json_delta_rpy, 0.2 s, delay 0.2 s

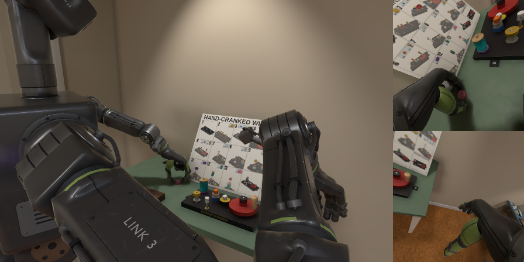R 433 -331 968, -1 0 -100, 100 1 -1, 96, tips 15 -12 123, 21 106 124, 4 106 125, -13 107 122, -28 104 102. L 456 258 820, -1 0 -100, -93 36 1, 34, tips 15 -22 124, 23 -71 125, 7 -72 126, -10 -41 66, -22 -39 59. Base. Camera 17 -589 1264, 52 82 -24, 85 -53 -1

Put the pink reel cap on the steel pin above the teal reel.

{"left": {"position": {"x": 0.0, "y": -0.7, "z": -5.0}}}
